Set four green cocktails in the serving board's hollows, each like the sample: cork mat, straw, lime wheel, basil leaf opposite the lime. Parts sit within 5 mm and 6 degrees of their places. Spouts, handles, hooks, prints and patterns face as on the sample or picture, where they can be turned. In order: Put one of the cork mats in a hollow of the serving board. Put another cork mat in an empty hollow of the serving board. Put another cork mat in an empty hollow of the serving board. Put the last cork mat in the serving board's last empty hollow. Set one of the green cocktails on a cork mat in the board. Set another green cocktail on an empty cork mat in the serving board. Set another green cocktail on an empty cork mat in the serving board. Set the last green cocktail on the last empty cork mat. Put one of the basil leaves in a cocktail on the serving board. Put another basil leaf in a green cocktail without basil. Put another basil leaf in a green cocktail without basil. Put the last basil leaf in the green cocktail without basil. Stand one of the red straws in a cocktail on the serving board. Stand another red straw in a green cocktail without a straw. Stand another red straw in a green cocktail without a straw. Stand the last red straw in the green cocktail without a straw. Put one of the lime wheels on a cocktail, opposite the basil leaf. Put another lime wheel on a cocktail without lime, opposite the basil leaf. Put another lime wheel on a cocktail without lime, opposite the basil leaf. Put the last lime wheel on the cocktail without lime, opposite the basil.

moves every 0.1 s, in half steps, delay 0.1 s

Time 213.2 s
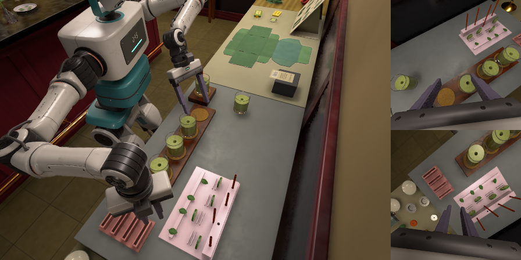C550 R467643297500600500594500533028e399597319 L500649407528590466424499435091e501575502

L589506560509486509500
L588510557508486510500
L586518558510486511500
L586524558511484509500
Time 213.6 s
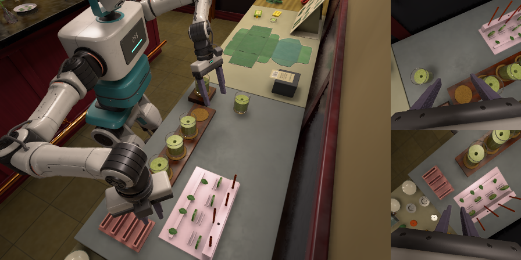C550 R467643297500600500594500533028e399597319 L520650420524594475431498427091e503579512

L586528556511484509500e505518509
L585528556511486509500e505520504
L578528550509488509500e504522500
L570528545508488506500e504520491
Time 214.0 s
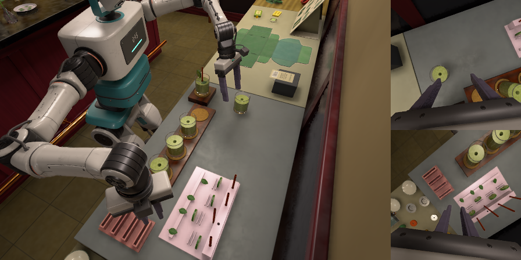C550 R467643296500600500594500533028e399597319 L538656433518597485440499420091e505584515

L550524529506490505500
L531518514
L517512506
L508508501
